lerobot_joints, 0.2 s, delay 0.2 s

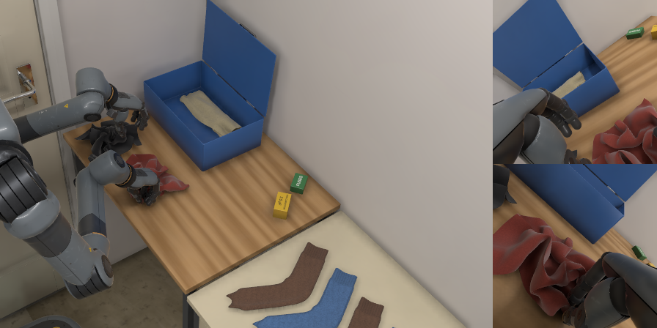R joints 17 16 -66 94 -12 -70 69, 456 51 823, 0 -1 -100, 99 13 0, 0, tips 16 36 124, 24 50 125, 6 51 126, -13 47 121. L joints -1 15 -26 125 -9 -88 37, 488 172 975, -1 -1 -100, -99 -17 1, 40, tips 17 -19 123, 26 -75 124, 6 -75 125, -15 -76 121. Torso joints 761. Base. Camera -69 -1134 2242, 42 57 -70, 84 -54 7
{"right_j1.pos": 17.4, "right_j2.pos": 16.2, "right_j3.pos": -66.1, "right_j4.pos": 94.1, "right_j5.pos": -12.4, "right_j6.pos": -70.2, "right_j7.pos": 68.7, "right_grip.pos": 0, "right_thumb_x.pos": 16.2, "right_thumb_y.pos": 35.9, "right_thumb_z.pos": 124.2, "right_index_x.pos": 23.7, "right_index_y.pos": 50.1, "right_index_z.pos": 124.8, "right_middle_x.pos": 5.6, "right_middle_y.pos": 51.0, "right_middle_z.pos": 125.6, "right_ring_x.pos": -12.6, "right_ring_y.pos": 47.4, "right_ring_z.pos": 120.9, "left_j1.pos": -0.9, "left_j2.pos": 14.6, "left_j3.pos": -25.5, "left_j4.pos": 124.8, "left_j5.pos": -9.0, "left_j6.pos": -88.4, "left_j7.pos": 37.1, "left_grip.pos": 42, "left_thumb_x.pos": 16.8, "left_thumb_y.pos": -18.7, "left_thumb_z.pos": 123.0, "left_index_x.pos": 26.1, "left_index_y.pos": -75.2, "left_index_z.pos": 124.2, "left_middle_x.pos": 5.6, "left_middle_y.pos": -75.4, "left_middle_z.pos": 124.8, "left_ring_x.pos": -15.1, "left_ring_y.pos": -75.6, "left_ring_z.pos": 121.0, "t1.pos": 761.1, "forward.pos": 0.0, "left.pos": 0.0, "turn_left.pos": 0.0}

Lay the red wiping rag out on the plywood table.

{"right_j1.pos": 16.0, "right_j2.pos": 21.5, "right_j3.pos": -64.6, "right_j4.pos": 101.1, "right_j5.pos": -10.6, "right_j6.pos": -71.2, "right_j7.pos": 66.5, "right_grip.pos": 0, "right_thumb_x.pos": 20.3, "right_thumb_y.pos": 67.5, "right_thumb_z.pos": 110.4, "right_index_x.pos": 22.6, "right_index_y.pos": 31.1, "right_index_z.pos": 115.4, "right_middle_x.pos": 5.6, "right_middle_y.pos": 40.6, "right_middle_z.pos": 120.3, "right_ring_x.pos": -13.0, "right_ring_y.pos": 47.2, "right_ring_z.pos": 120.9, "left_j1.pos": -6.5, "left_j2.pos": 16.5, "left_j3.pos": -26.1, "left_j4.pos": 125.7, "left_j5.pos": -9.0, "left_j6.pos": -82.9, "left_j7.pos": 36.2, "left_grip.pos": 42, "left_thumb_x.pos": 16.9, "left_thumb_y.pos": -18.5, "left_thumb_z.pos": 123.1, "left_index_x.pos": 26.0, "left_index_y.pos": -75.4, "left_index_z.pos": 124.2, "left_middle_x.pos": 5.6, "left_middle_y.pos": -75.5, "left_middle_z.pos": 124.0, "left_ring_x.pos": -15.3, "left_ring_y.pos": -75.4, "left_ring_z.pos": 121.0, "t1.pos": 760.6, "forward.pos": -0.2, "left.pos": 0.0, "turn_left.pos": 0.0}
